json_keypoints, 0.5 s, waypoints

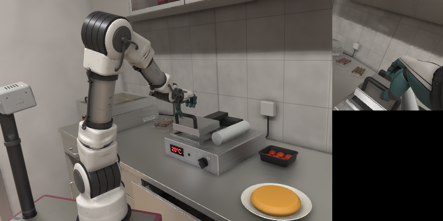R 767 -227 234, 49 9 -86, 85 -25 46, 51, tips 15 14 124, 21 80 125, 4 80 125, -12 80 122. Camera -382 -629 551, 89 38 -25, 37 -92 -9
{"arm": {"points": [707.7, -238.3, 338.2, 736.8, -218.2, 218.2, 796.9, -236.2, 250.6], "thumb": [14.9, 14.1, 124.5], "index": [21.0, 79.6, 125.5], "middle": [4.0, 80.0, 125.4], "ring": [-12.4, 80.2, 121.8]}}

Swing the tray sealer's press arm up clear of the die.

{"arm": {"points": [722.4, -225.2, 307.0, 758.8, -215.0, 190.3, 802.4, -226.4, 214.0], "thumb": [15.0, 23.7, 124.5], "index": [21.0, 69.3, 125.5], "middle": [4.1, 69.6, 125.4], "ring": [-12.4, 69.9, 121.8]}}
